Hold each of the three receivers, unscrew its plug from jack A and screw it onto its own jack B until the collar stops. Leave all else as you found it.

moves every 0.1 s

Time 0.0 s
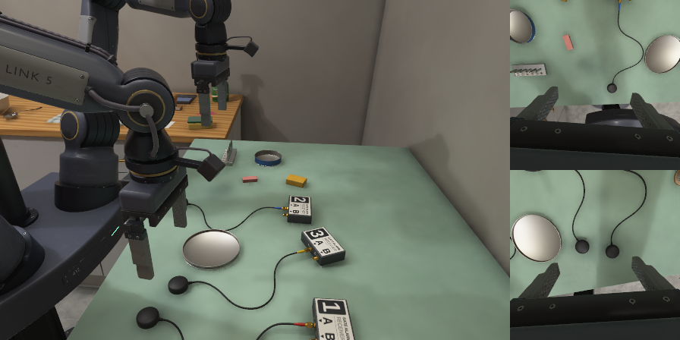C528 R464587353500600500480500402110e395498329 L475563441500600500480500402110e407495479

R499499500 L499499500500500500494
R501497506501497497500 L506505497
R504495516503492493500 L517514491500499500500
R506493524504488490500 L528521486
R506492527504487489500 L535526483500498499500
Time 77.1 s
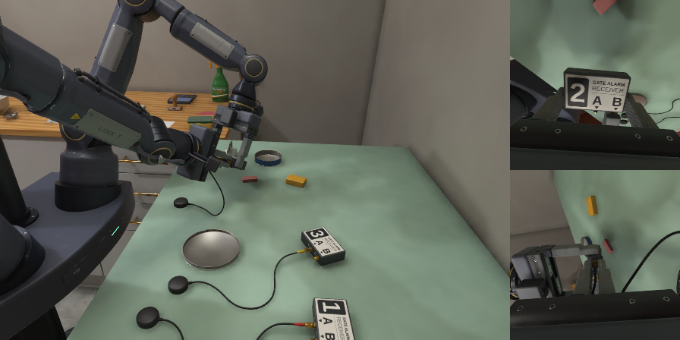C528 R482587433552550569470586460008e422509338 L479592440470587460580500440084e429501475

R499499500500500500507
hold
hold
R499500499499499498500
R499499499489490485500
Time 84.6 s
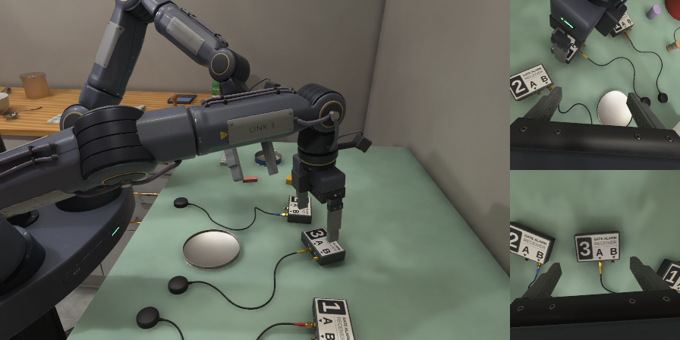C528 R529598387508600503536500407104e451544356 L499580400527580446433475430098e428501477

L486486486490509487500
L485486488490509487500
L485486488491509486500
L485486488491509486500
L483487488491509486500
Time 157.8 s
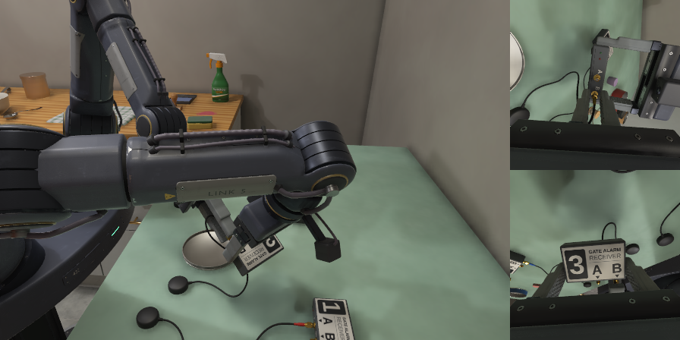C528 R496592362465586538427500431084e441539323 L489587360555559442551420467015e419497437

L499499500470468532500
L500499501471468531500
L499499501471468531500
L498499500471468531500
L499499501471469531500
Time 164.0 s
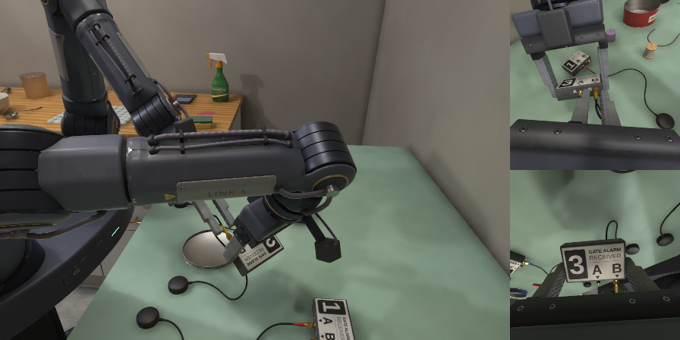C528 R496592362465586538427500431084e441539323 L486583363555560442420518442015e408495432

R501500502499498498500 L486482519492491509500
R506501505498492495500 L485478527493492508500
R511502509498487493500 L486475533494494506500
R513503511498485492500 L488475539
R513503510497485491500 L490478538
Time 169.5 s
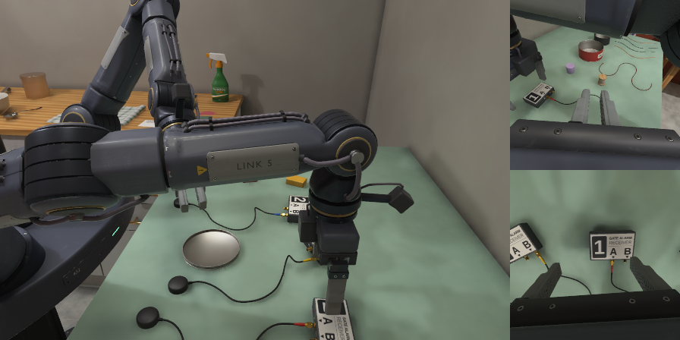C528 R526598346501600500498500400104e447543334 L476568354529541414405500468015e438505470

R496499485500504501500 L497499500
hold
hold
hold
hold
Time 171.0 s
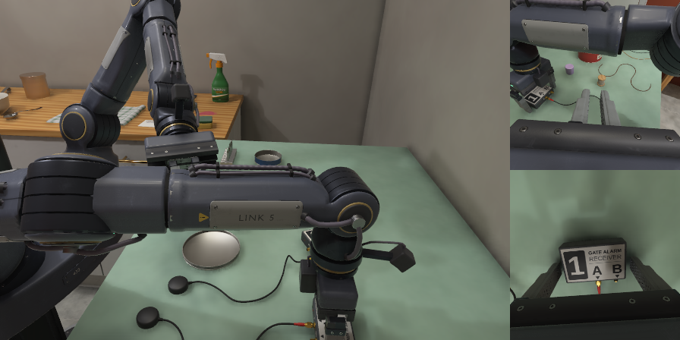C528 R526614340500600500494500400104e448549330 L476568354529540413405500468015e439505470

hold
hold
R499499500500500500468 L499499500500500500521
hold
hold
hold
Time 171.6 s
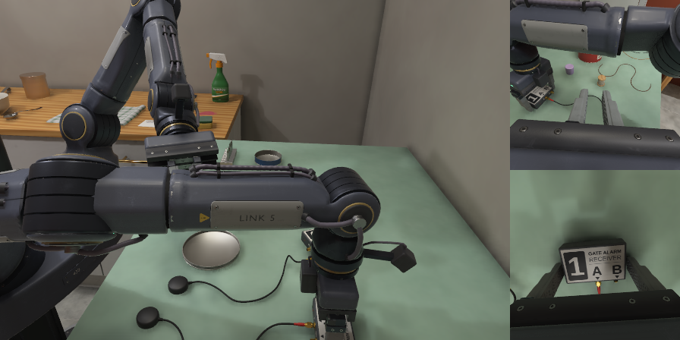C528 R526614340500600500494500400087e448550330 L476568354529540413405500468028e439505470

hold
hold
R498497500
R495489500
R492478499
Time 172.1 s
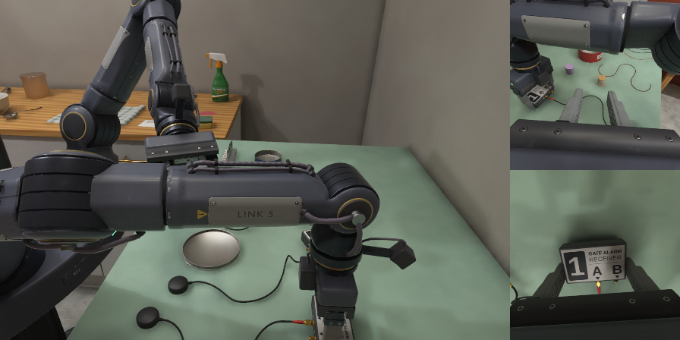C528 R525612340500600500494500400084e448548330 L476568354529540413405500468036e439505470

R486467497500503501500
R481463495501507502500
R478471494503511504500
R478484495504515505500
R479491496504517505500e490495486
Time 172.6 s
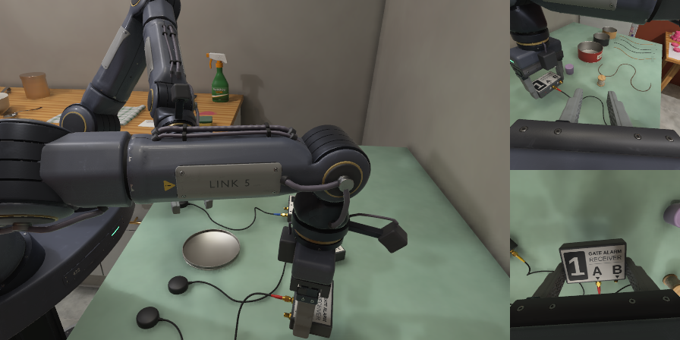C528 R517599337496600504478502402084e441538325 L476568354529540413405500468036e439505470

R480494496504517505500 L499499501
R479495496504517505500
R480495497504516505500
R480495496504516505500
R481495496504516505500
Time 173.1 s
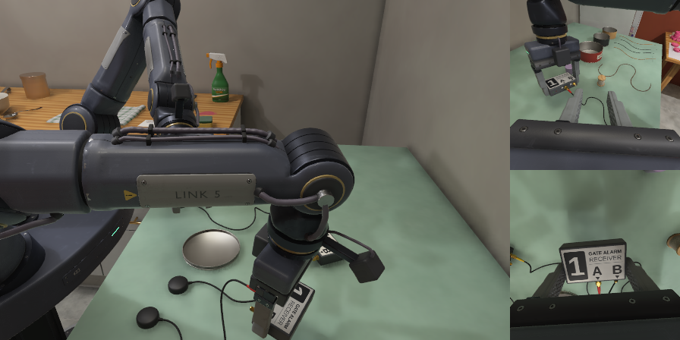C528 R505596334488598514446506416084e435535317 L476568354529540413405500468036e439505470

R480495496504517505500
R480495497504517505500
R481495497504516505500
R481495496504517505500
R481495496504517505500
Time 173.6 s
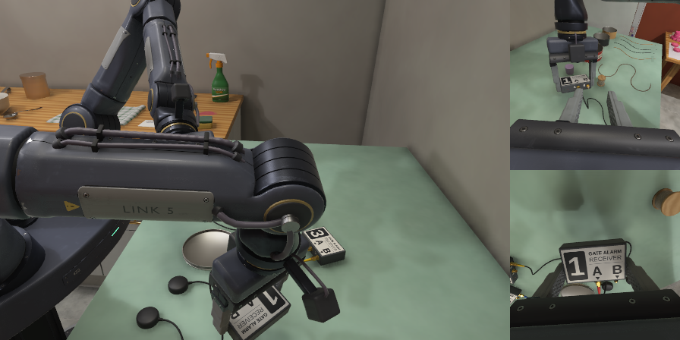C528 R496594332486596524424505435084e427530311 L476568354529540413405500468036e439505470

R481495496504516505500
R481495496504517505500
R481494497504517505500e483495488 L499501499
R482495497504515505500e484495490 L501512493
R484496497504514504500e486494493 L504523484501501500500
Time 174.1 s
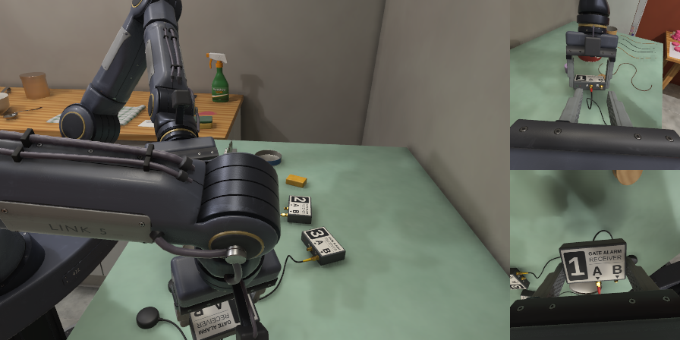C528 R487592330486592536408501461084e417526305 L476570352529541413405500468036e440506468

R491497498502509503500e491497496 L507530475
Re498500499 L509531471
L508527473
L506519480
L502509490
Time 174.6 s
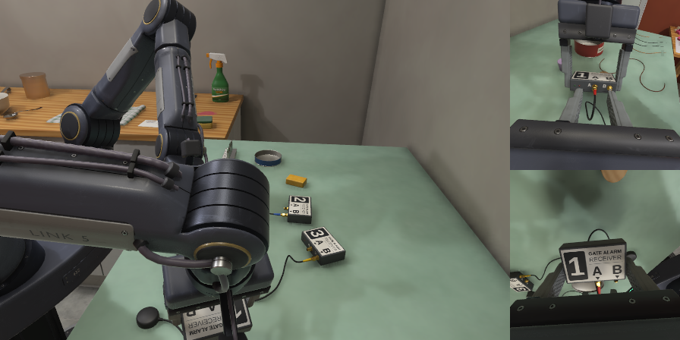C528 R485592329487591538405499469084e415525304 L481585338528541413405500469036e450513451

hold
hold
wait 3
L500499502
L500498503
hold
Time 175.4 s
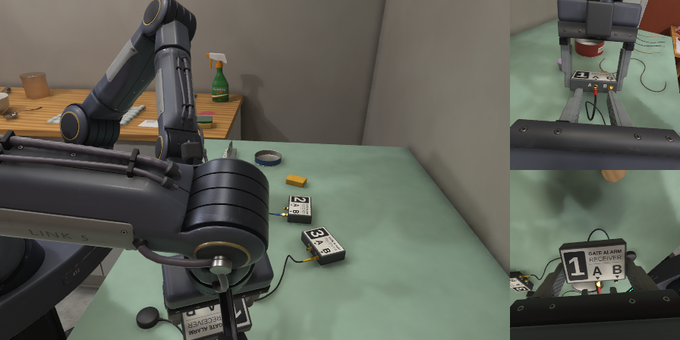C528 R485591329487591538405499469084e415525304 L481585338528541413405500469036e451513450

hold
hold
L501501495499500500480
L502503489499500499500
R499499501 L502503489502502493500
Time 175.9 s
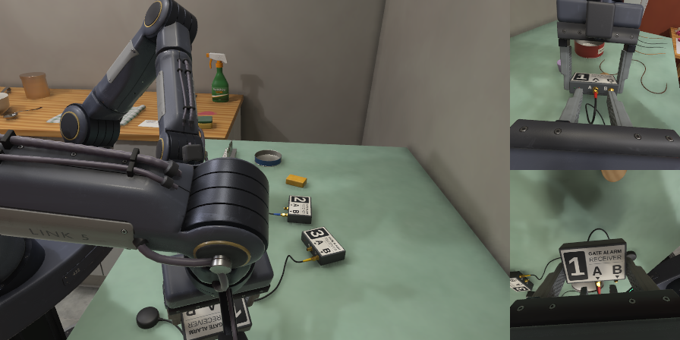C528 R485591329487591538405499469084e415525304 L482586336528541413405500469036e451514448

L501502493505506485500
L501501496508512474500
L500501498511518464500
L500500499513520459500
L500499500513519458500
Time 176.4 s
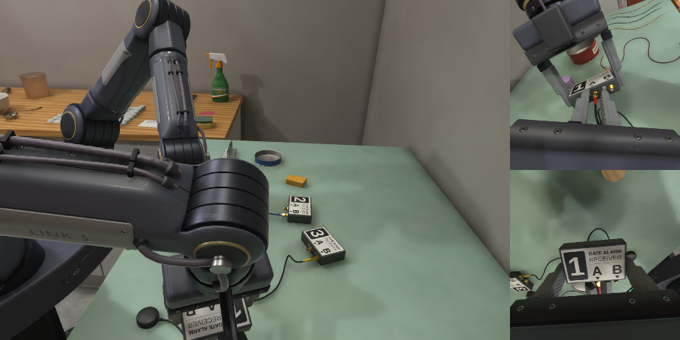C528 R485592329487591538405499469084e415524304 L483587333528541413414551496016e448512441

L499499500513519457500
L499500500513520458500
L499500501513520459500
L500500501512518461500
L499499501508511475500
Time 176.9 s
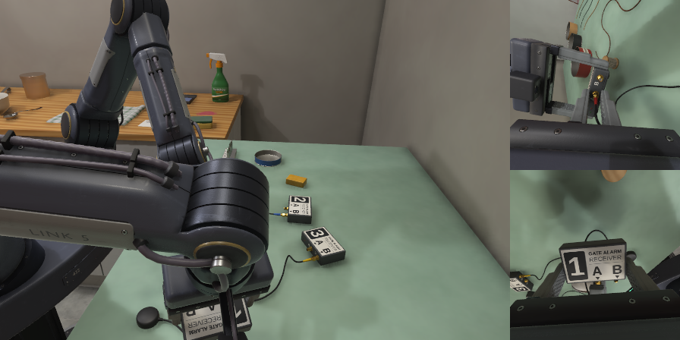C528 R485592329487591538405499469084e415524304 L483587333528541413478591536016e439508433

L499499501503504491500
hold
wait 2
L499499501500500500484
hold
hold
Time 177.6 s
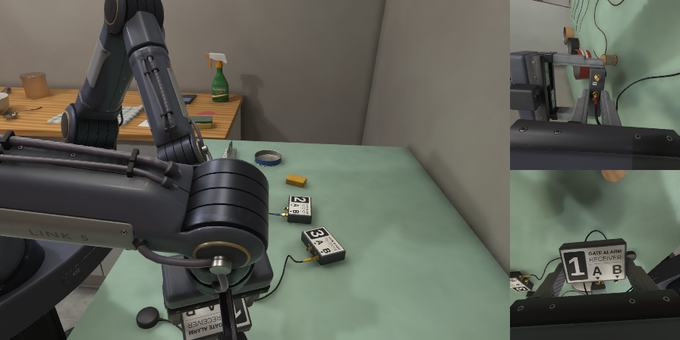C528 R485592329487591538405499469084e415524304 L483587333528541413487591539016e438508432

hold
hold
hold
hold
hold
L499499501493491519500
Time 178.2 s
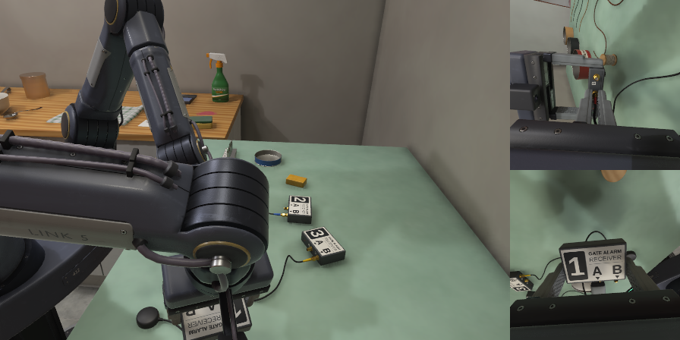C528 R485591329486591538405499469084e415524304 L483587333528541413484591538008e438508432

L499499501487482538500
L499499502486478545500
L498499502486478546500
L498499501485478546500
L498499501485479545500
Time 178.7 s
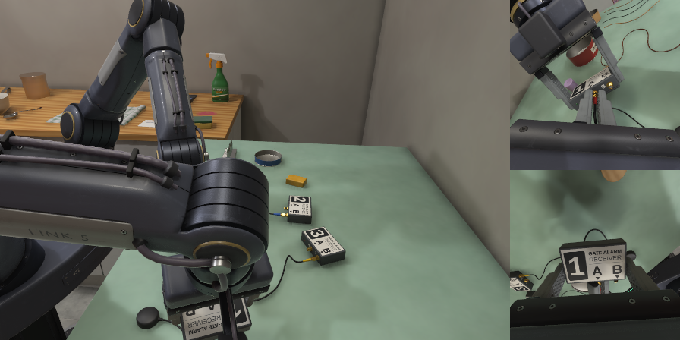C528 R485591329486591538405499468084e415524304 L483587333529541413413548494008e446511440

L498498501485479545500
L498498501485479545500
L498498501485479545500
L498498501485479546500
L499498502485479545500
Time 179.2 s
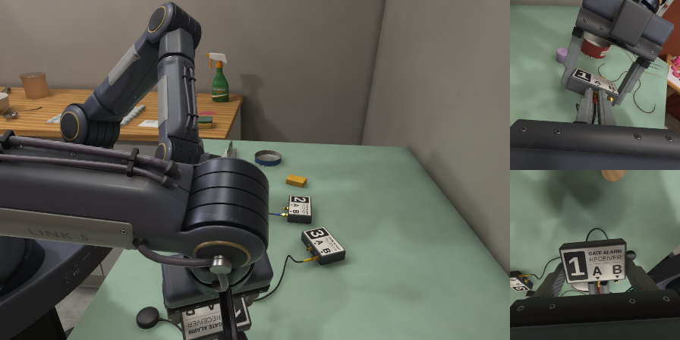C528 R484591329486591539405499468084e415524304 L482587333529541413419462455008e454517446

L499498502485479545500
L498498501486479545500
L498498501486479545500
L499498502485479545500
L499498502485479545500
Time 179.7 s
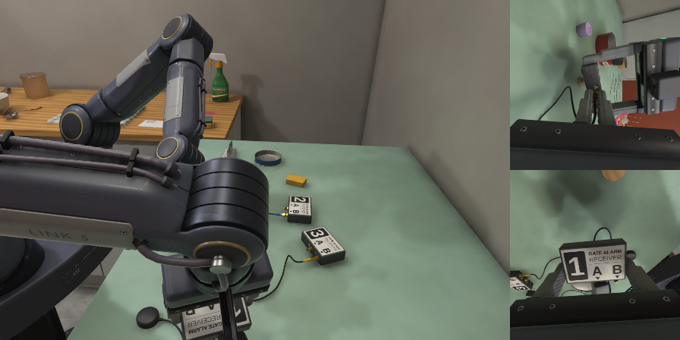C528 R484591330486591539405499468084e415524304 L482587333529541414487412454008e459523451

L499498502485478545500
L499498501486479545500
L499498501485479545500
L499498502485479545500
L499498502486479544500
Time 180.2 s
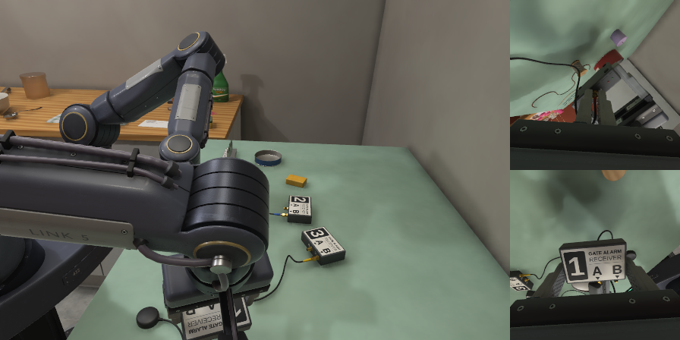C528 R485591330486591539405499469084e415524304 L483587333529541414578438496008e465531456

L499498502486479545500
L499498501485479545500
L499498501486480542500
L499498502491487527500
hold
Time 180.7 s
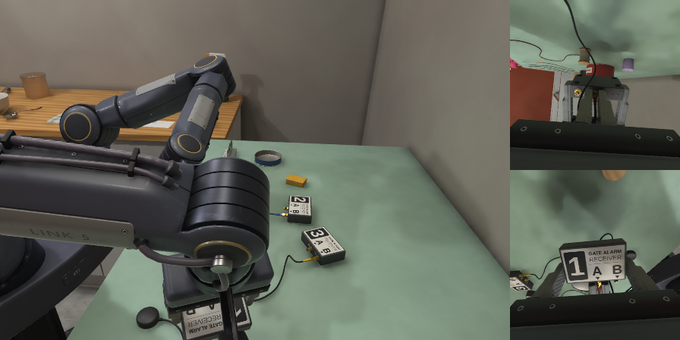C528 R485591330486591539405499469084e415524304 L483587333529542414595501532008e472545460

hold
L498499501500501499510
L498499501500501499507
hold
hold
hold
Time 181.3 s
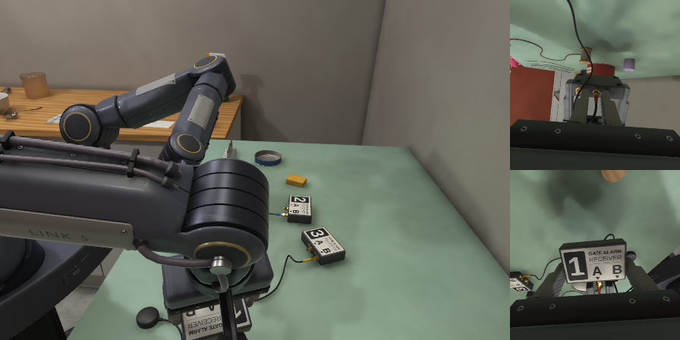C528 R485592329487591538405499469084e415524304 L482587333528541413595501531015e472545460

hold
L500500502501501496500
L499500501506509480500
L499500501512517463500
L498499501514521455500
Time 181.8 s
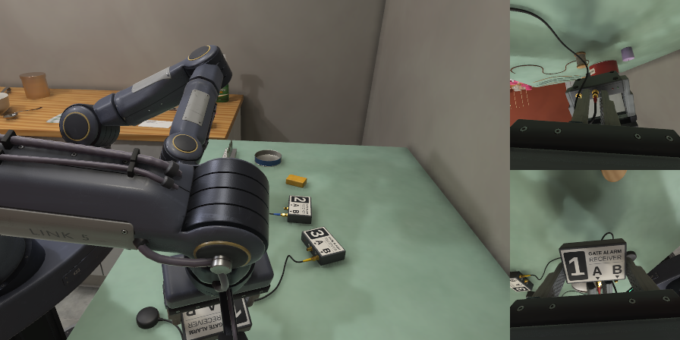C528 R485591329487591538405499469084e415524304 L482587333529541414592463513015e469539459

L498500501514522453500
L499500501515523452500
L499500501515522454500
L500499502515522453500
L500500502515522453500
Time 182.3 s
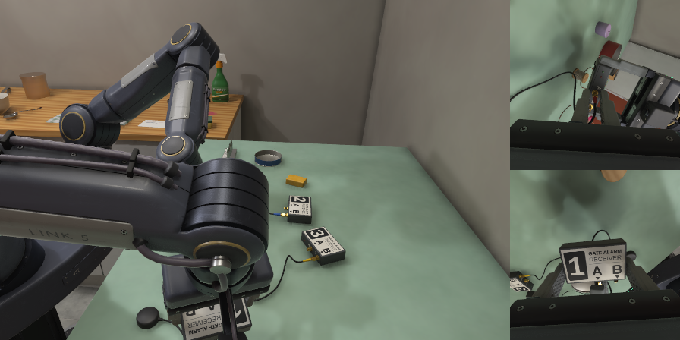C528 R485591329487591538405499469084e415524304 L483587334529541413527410466015e462527454

L499500501515522453500
L499499501515522453500
L500499501515522453500
L500499501515522453500
L500499501514522454500
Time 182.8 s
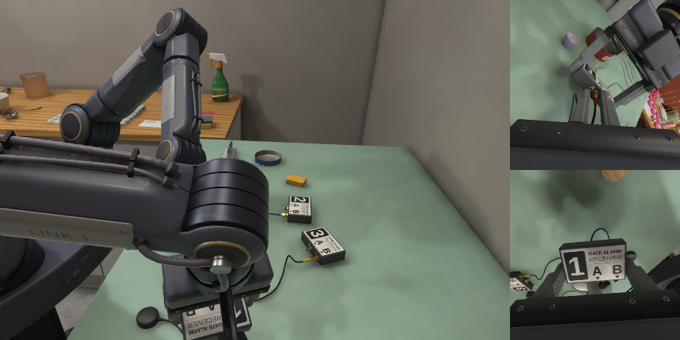C528 R485592329487591538405499469084e415524304 L483587333529541413436441451015e456520449

L499499501514521454500
L499499501515522453500
L499499501515522454500
L500499501515522453500
L499499501514522453500
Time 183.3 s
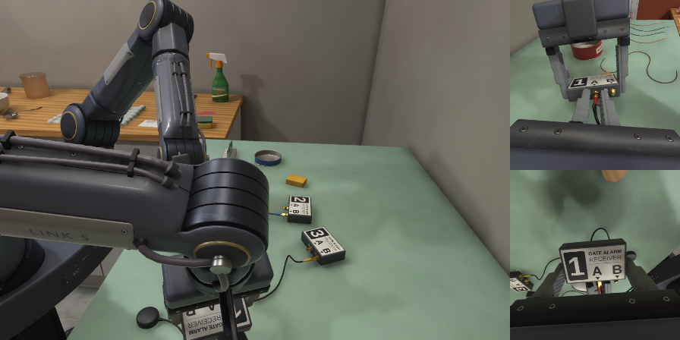C528 R485591329487591538405499469084e415524304 L483587333528541413405527482015e450514444

L499499501514522453500
L500499501515521454500
L499499501515521454500
L499499501514522453500
L499499501514522454500
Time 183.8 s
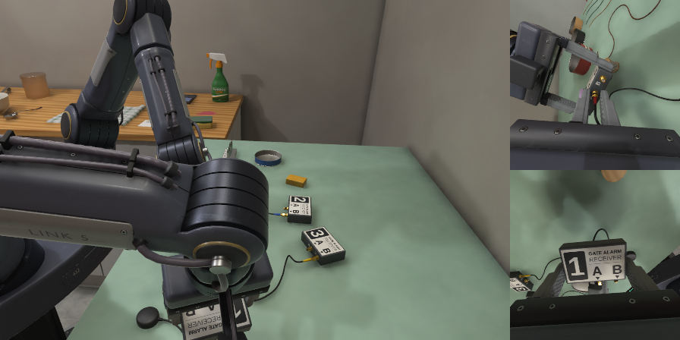C528 R485591329487591538405499469084e415524304 L483587333528541413462588529015e441508435

L499499501515522453500
L499499501515522452500
L499500501514520456500
L500500502509513472500
L500499502503505490500
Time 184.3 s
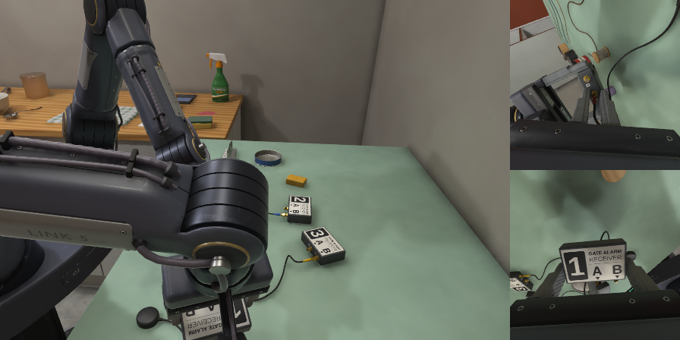C528 R484591329487591538405499469084e415524304 L482587333528542414535580550015e432506426

hold
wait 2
L499499501500500500485
L499499501
hold
hold
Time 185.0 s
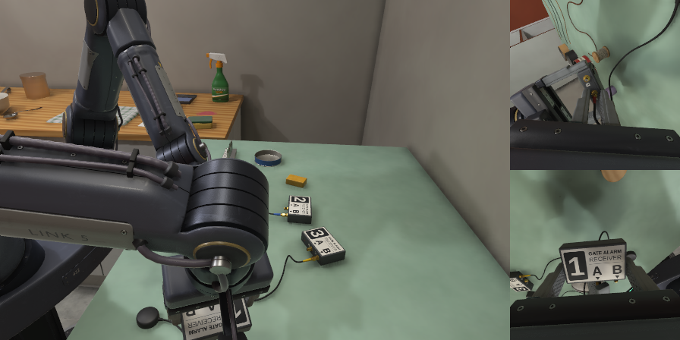C528 R485592329487591538405499469084e415524304 L483587333528542413536579550012e432506426

hold
hold
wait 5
L499500502
hold
hold
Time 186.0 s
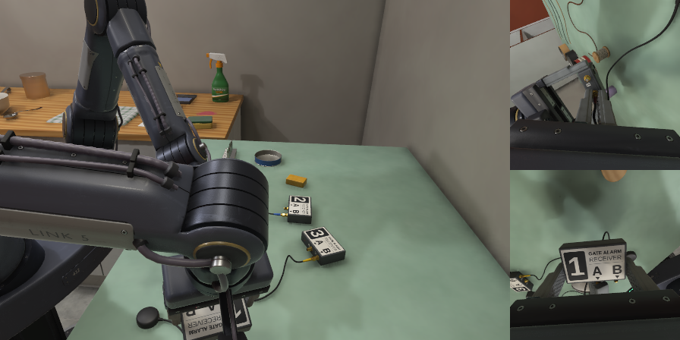C528 R485592330487591538405499469084e415524304 L483587333528541413536579549008e432506426

L499500501494490519500
L499500502487481539500
L499499502485478547500
L499499502485478547500
L498499502485478547500
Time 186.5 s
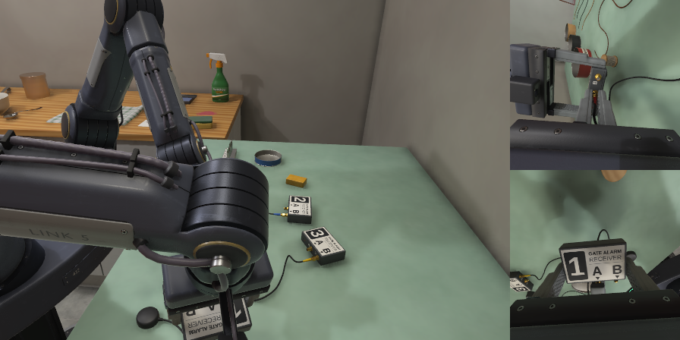C528 R485592330487591538405499469084e415524304 L483587334528541413469590532008e439508433

L498500502485478548500
L499499502485478547500
L499499502485478547500
L498499502485478546500
L498499502485478547500
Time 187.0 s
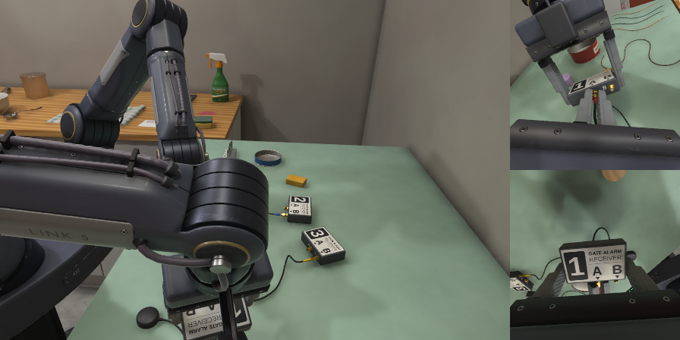C528 R485591330487591538405499469084e415524304 L483587334529541413407532484008e448512442

L498499502485478547500
L499499502485478547500
L499499502485478547500
L499499502485479546500
L499499502485479546500
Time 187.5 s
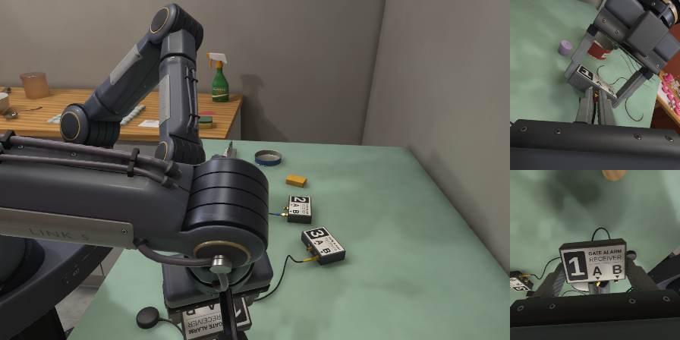C528 R485591330487591538405499469084e415524304 L482587334529541413432445452008e455518448

L499499502485478547500
L499499502485478546500
L499499502486478546500
L499499502485478547500
L499499502485478547500
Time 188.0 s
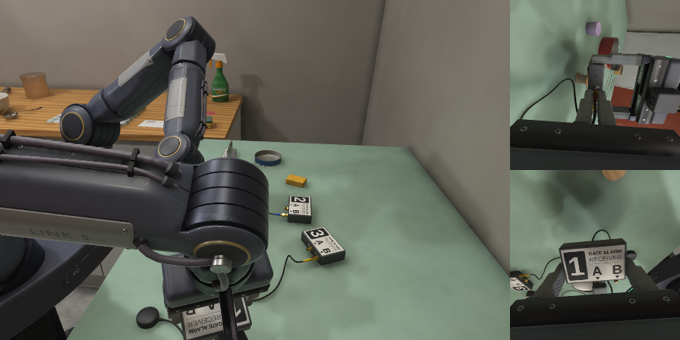C528 R484591330486591538405499469084e415524304 L482587334529541413520409464008e461525453

L499499502485477548500
L499499502486478547500
L499499502485478547500e515526511
L499500502485478547500
L499500502485478547500
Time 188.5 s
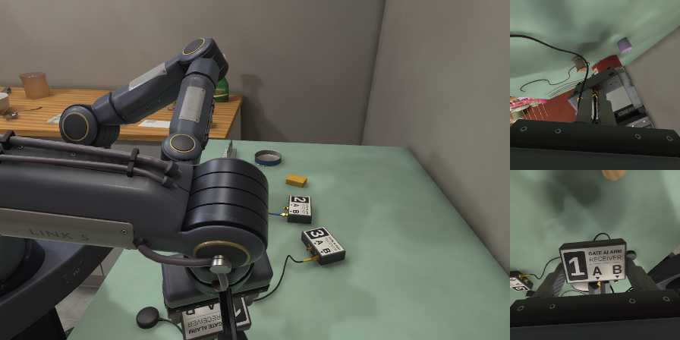C528 R484591330486591538405499468084e415525304 L482587334528541413590458510008e468536458

L499499502486479544500
L499500502492487527500
L499500502497495510500
hold
hold
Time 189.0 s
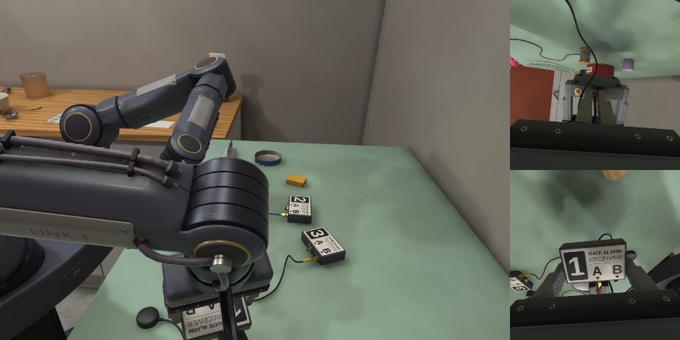C528 R484591330486591538405499469084e415525304 L483587334528541413595501532008e472545461

L498500502501500499510
L498500502501500499507
hold
hold
L499499501501502496500
